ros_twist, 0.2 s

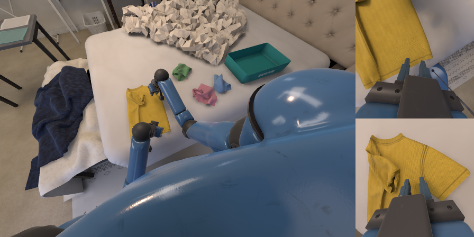R 654 -130 48, 40 21 -89, 11 -98 -18, 26. L 382 -50 55, 33 -29 -90, -69 -72 -1, 27. Base. Camera 88 -29 691, 42 -22 -88, -45 -89 0

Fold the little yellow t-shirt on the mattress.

right_twist: {linear: {x: 0.031, y: -0.097, z: 0.005}, angular: {x: -0.27, y: 0.15, z: -0.07}}
right_gripper: {position: 0.026}
left_twist: {linear: {x: -0.015, y: -0.049, z: -0.009}, angular: {x: 0.14, y: -0.02, z: 0.05}}
left_gripper: {position: 0.028}
cmd_vel: {linear: {x: 0.000, y: 0.000}, angular: {z: 0.00}}
